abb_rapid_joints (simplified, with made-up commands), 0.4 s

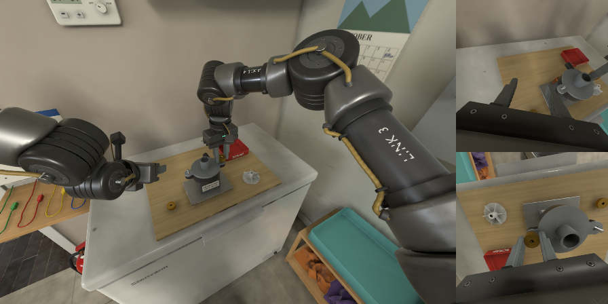R joints 114 1 -122 69 -69 34 136, 611 -82 141, 0 0 -100, -38 92 0, 29. L joints 124 22 -125 134 -55 -43 1, 555 141 179, 77 -19 -61, -24 -97 0, 58. Torso joints 691. Base. Camera 135 -16 549, 77 -15 -62, -19 -98 0
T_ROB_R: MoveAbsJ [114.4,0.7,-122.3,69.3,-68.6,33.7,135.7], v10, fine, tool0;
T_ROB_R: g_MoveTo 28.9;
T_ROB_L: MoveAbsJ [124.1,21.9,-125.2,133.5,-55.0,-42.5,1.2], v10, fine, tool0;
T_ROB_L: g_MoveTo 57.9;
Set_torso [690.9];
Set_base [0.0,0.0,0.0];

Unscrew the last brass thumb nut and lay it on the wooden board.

T_ROB_R: MoveAbsJ [117.8,-0.7,-130.0,72.1,-59.2,38.2,83.7], v80, fine, tool0;
T_ROB_R: g_MoveTo 0.7;
T_ROB_L: MoveAbsJ [124.1,21.9,-125.1,133.4,-55.0,-42.4,1.1], v10, fine, tool0;
